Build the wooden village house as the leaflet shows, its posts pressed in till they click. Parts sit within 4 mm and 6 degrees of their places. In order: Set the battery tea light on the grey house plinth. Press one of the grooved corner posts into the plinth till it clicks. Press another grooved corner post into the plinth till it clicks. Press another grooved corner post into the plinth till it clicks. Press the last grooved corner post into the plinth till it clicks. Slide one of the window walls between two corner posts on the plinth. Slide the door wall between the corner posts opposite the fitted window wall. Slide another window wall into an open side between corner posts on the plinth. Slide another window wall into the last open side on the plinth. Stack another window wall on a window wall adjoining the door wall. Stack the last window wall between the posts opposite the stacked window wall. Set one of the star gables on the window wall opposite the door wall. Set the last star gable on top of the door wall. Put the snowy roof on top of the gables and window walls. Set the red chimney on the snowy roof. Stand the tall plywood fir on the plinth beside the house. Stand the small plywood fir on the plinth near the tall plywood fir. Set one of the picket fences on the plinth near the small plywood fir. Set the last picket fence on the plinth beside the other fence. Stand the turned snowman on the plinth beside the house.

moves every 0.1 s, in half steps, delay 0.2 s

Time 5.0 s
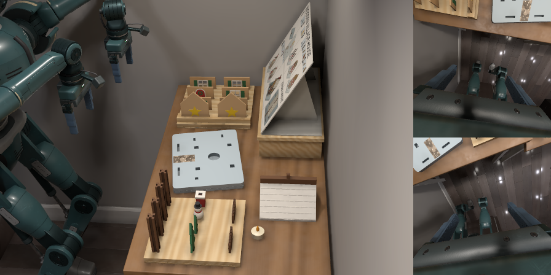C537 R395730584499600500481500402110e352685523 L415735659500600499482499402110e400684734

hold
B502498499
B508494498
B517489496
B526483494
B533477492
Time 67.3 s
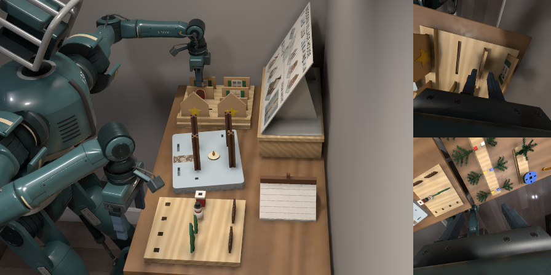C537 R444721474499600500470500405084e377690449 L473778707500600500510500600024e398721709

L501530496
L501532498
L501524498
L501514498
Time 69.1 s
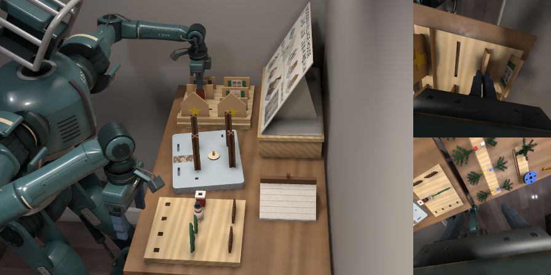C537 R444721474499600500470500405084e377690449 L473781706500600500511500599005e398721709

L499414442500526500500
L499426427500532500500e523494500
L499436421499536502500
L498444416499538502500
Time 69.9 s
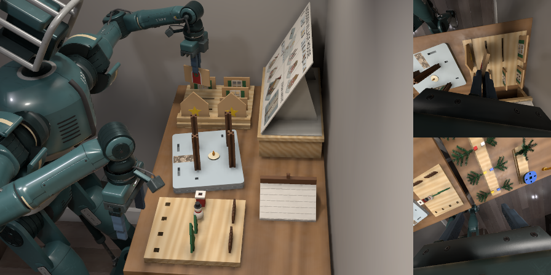C537 R444721474499600500470500405084e377690449 L473750680500600500549500587005e406717709

L498468416497538501500
L498470416497536501500
L500470417500536500500
L501470415500538500500
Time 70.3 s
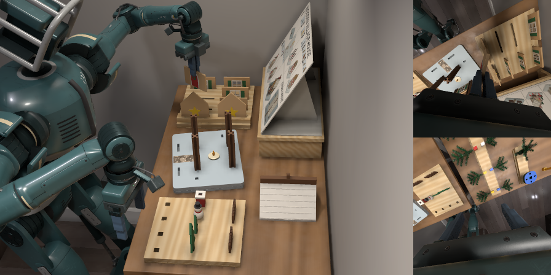C537 R444721474499600500470500405084e377690449 L472742662500600501572500570005e417711707

L498474416500538500500
L498478416500538500500
L498482416500538500500e557456465
L498490416497538501500
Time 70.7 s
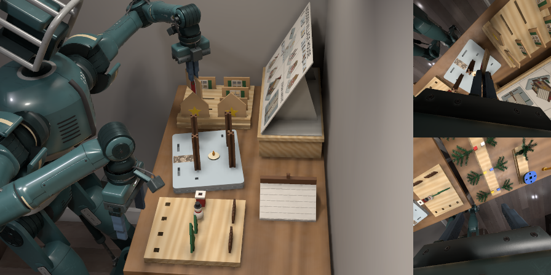C537 R444721474499600500470500405084e377690449 L472736644500600501588499547005e430703702

L500502417497536501500
L499524425500532500500
L499546438500528500500
L499556461498518499500
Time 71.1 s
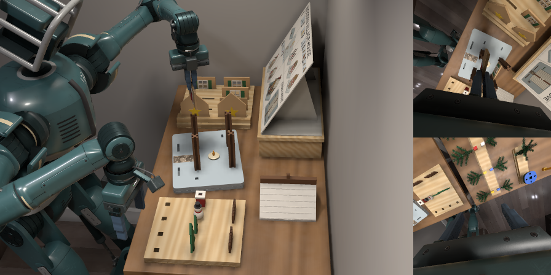C537 R444721474499600500470500405084e377690449 L471733628500600501597500524005e443695693

L500550483498508499500
L499532496
L500514500
hold
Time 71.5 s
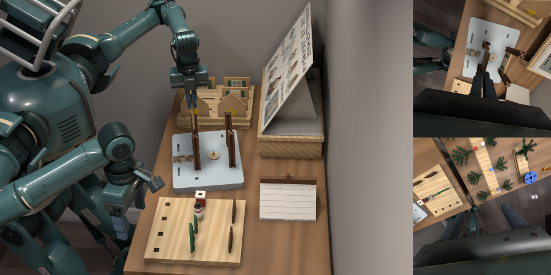C537 R444721474499600500470500405084e377690449 L471744616500600501600500507005e449695688

hold
L500506500
L502516501499500502500
L502530501
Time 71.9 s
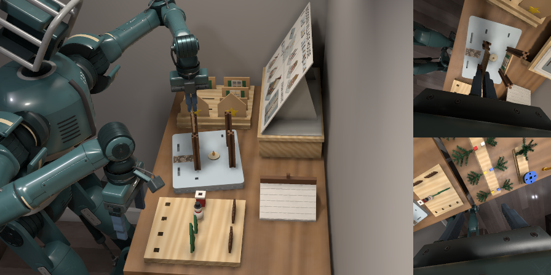C537 R444721474499600500470500405084e377690449 L471746616501600501600499507005e449696688

L500542500
L497558501e503514499
L499568502e502514501
L500572500
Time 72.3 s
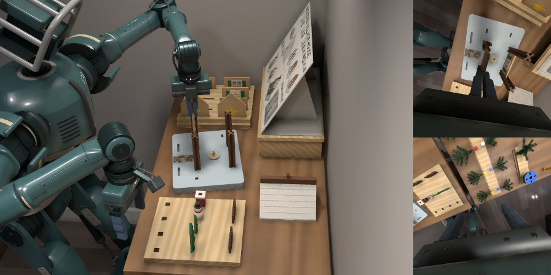C537 R444721474499600500470500405084e377690449 L471751616500600500600500507005e449698688

L498574499
L498574499
L498570499
L498556499
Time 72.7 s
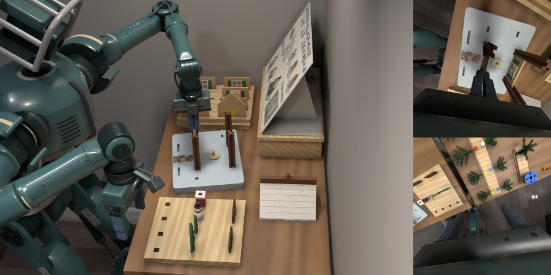C537 R444721474499600500470500405084e377690449 L472765616500600500600500507005e451702688

L497540501
L497522501
hold
hold
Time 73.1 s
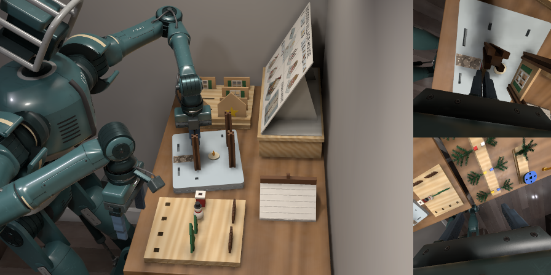C537 R444721474499600500470500405084e377690449 L472780616500600501600500507005e452706687

hold
L498500499499500502519
hold
hold
L500498500
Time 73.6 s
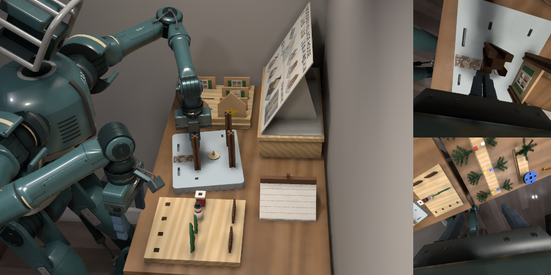C537 R444721474499600500470500405084e377690449 L472781616500600500600500507005e452707687

hold
hold
L500484500
L502460501
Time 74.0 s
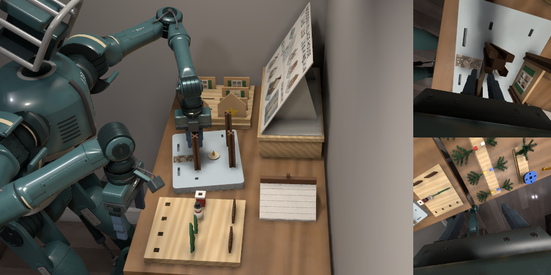C537 R444721474499600500470500405084e377690449 L471781616500600500600500507024e452707687

L502434505500498500500e488474510
L507412511501494498500
L510402520500488500500
L516406533500480500500
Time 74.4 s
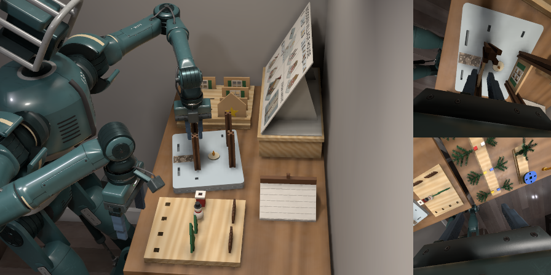C537 R444721474499600500470500405084e377690449 L472770617500600500600500508024e451704688

L524418547502474501500
L527440556502468501500
L529460561500464500500
L529478561500464500500
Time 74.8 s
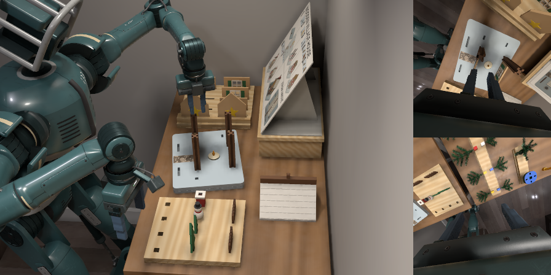C537 R444721474499600500470500405084e377690449 L475751625500600500597500524024e445700693

L529490561502464501500
L528500563502464501500
L530506564500464500500
L530512564501464498500
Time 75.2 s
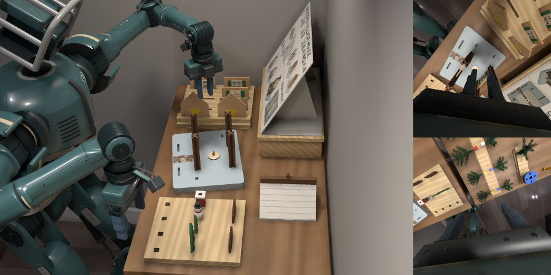C537 R444721474499600500470500405084e377690449 L481747637500600500589501546024e438702698

L528514563503464499500
L529516561502464501500
L529516561500464500500
L528518563501464498500
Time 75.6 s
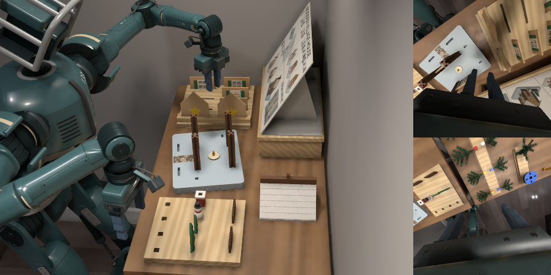C537 R444721474499600500470500405084e377690449 L488749652499600500571500571024e432705701

L530520564501464498500
L529524561500464500500
L528528563500464500500
L528534563502464501500
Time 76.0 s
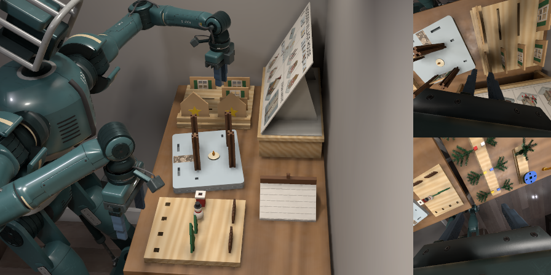C537 R444721474499600500470500405084e377690449 L494753666500600500549501587024e429706703

L529544561503464499500
L528556559501466498500
L522566551501472498500
L515570535500480500500
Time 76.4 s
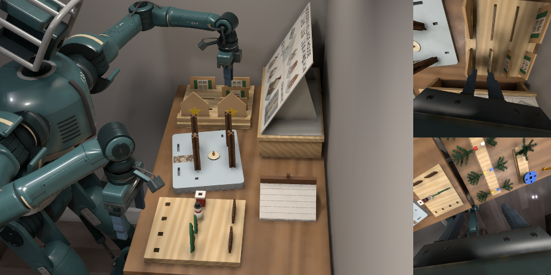C537 R444721474499600500470500405084e377690449 L500760678499600500527500596024e429707703

L508564520500488500500
L504550508e507500498
L502530501e504498499
L501512498e502498501
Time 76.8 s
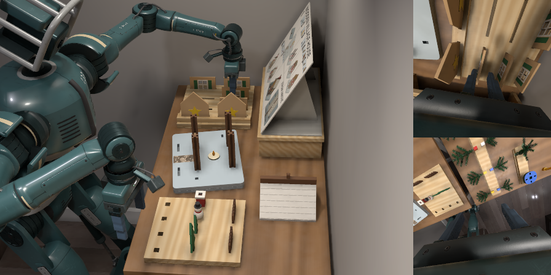C537 R444721474499600500470500405084e377690449 L504776686499600500510500599024e431708702

Le499500502
hold
hold
hold
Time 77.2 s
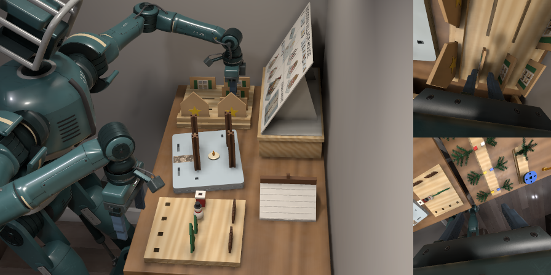C537 R444721474499600500470500405084e377689449 L504779686500600500510500599024e432708702

L501516496
L501530492
L500532494
L498524499
L500514500
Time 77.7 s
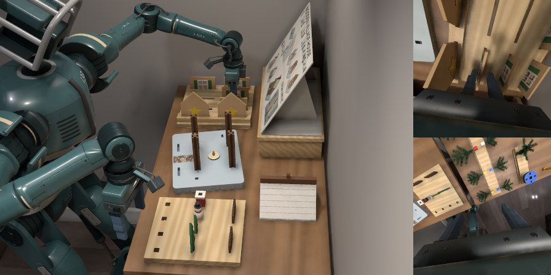C537 R444721474499600500470500405084e377690449 L504782685500600500510500599024e432708701

hold
L500500500
hold
hold
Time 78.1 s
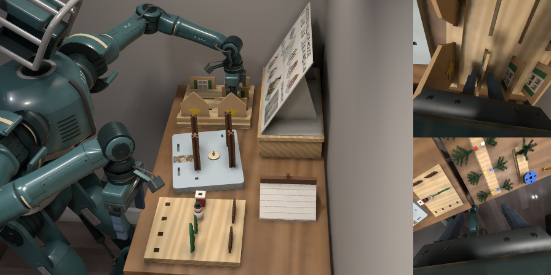C537 R444721474499600500470500405084e377690449 L504785685500600500510500599024e433709701

hold
hold
L502498501
hold
L500500500
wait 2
L500500500500500500476
hold
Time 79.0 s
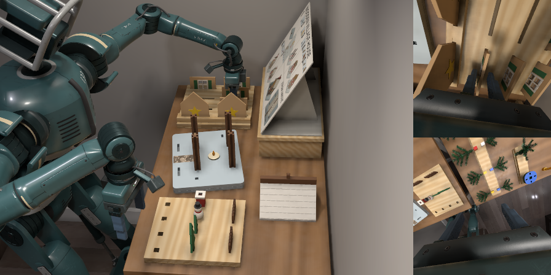C537 R444721474499600500470500405084e377690449 L504785685500600500510500599024e433709701

hold
hold
hold
hold
